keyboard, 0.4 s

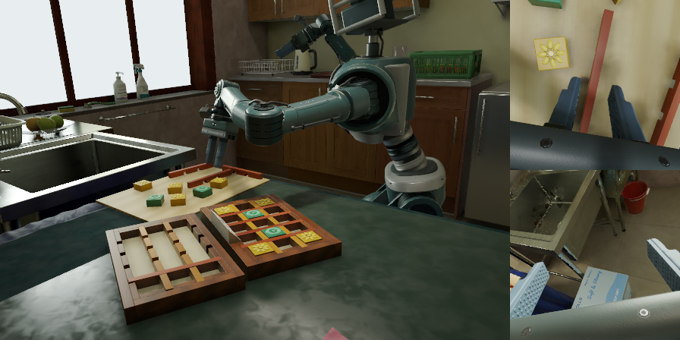R 102 40 1704, -85 51 10, 18 11 98, 110. L -136 324 1145, -24 95 -22, -70 -1 72, 32. Base. Camera 391, -1 30 95, 100 4 0

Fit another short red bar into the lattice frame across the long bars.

L> a5 f10 s5 x8
